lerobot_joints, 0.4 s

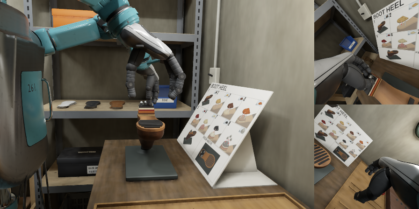R joints 107 62 -83 137 -111 91 -101, 414 -230 267, 0 0 -100, 100 -10 0, 69, tips 15 5 124, 21 89 126, 4 89 125. L joints 118 11 -113 97 87 -98 142, 485 100 203, 1 0 -100, -49 -87 0, 19, tips 16 -30 125, 24 -64 126, 7 -64 125. Torso joints 343. Base. Camera 308 -702 314, 24 96 -15, 97 -24 2
{"right_j1.pos": 106.5, "right_j2.pos": 62.5, "right_j3.pos": -82.9, "right_j4.pos": 137.3, "right_j5.pos": -110.8, "right_j6.pos": 91.2, "right_j7.pos": -101.1, "right_grip.pos": 72, "right_thumb_x.pos": 15.3, "right_thumb_y.pos": 4.5, "right_thumb_z.pos": 124.2, "right_index_x.pos": 20.7, "right_index_y.pos": 88.8, "right_index_z.pos": 125.6, "right_middle_x.pos": 3.7, "right_middle_y.pos": 88.7, "right_middle_z.pos": 125.4, "left_j1.pos": 117.6, "left_j2.pos": 10.7, "left_j3.pos": -113.2, "left_j4.pos": 97.1, "left_j5.pos": 86.6, "left_j6.pos": -98.4, "left_j7.pos": 141.6, "left_grip.pos": 20, "left_thumb_x.pos": 15.6, "left_thumb_y.pos": -29.6, "left_thumb_z.pos": 124.5, "left_index_x.pos": 23.5, "left_index_y.pos": -64.2, "left_index_z.pos": 125.5, "left_middle_x.pos": 6.8, "left_middle_y.pos": -63.6, "left_middle_z.pos": 125.2, "t1.pos": 343.3, "forward.pos": 0.0, "left.pos": 0.0, "turn_left.pos": 0.0}

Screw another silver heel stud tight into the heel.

{"right_j1.pos": 106.6, "right_j2.pos": 62.5, "right_j3.pos": -82.8, "right_j4.pos": 137.3, "right_j5.pos": -110.7, "right_j6.pos": 91.2, "right_j7.pos": -101.1, "right_grip.pos": 72, "right_thumb_x.pos": 15.8, "right_thumb_y.pos": 4.3, "right_thumb_z.pos": 124.2, "right_index_x.pos": 20.7, "right_index_y.pos": 89.0, "right_index_z.pos": 125.6, "right_middle_x.pos": 3.8, "right_middle_y.pos": 88.0, "right_middle_z.pos": 125.5, "left_j1.pos": 113.4, "left_j2.pos": 4.9, "left_j3.pos": -112.2, "left_j4.pos": 81.9, "left_j5.pos": 97.3, "left_j6.pos": -107.8, "left_j7.pos": 157.9, "left_grip.pos": 8, "left_thumb_x.pos": 14.7, "left_thumb_y.pos": -33.7, "left_thumb_z.pos": 124.5, "left_index_x.pos": 23.6, "left_index_y.pos": -56.4, "left_index_z.pos": 125.6, "left_middle_x.pos": 6.8, "left_middle_y.pos": -56.8, "left_middle_z.pos": 125.3, "t1.pos": 343.2, "forward.pos": 0.0, "left.pos": 0.0, "turn_left.pos": 0.0}
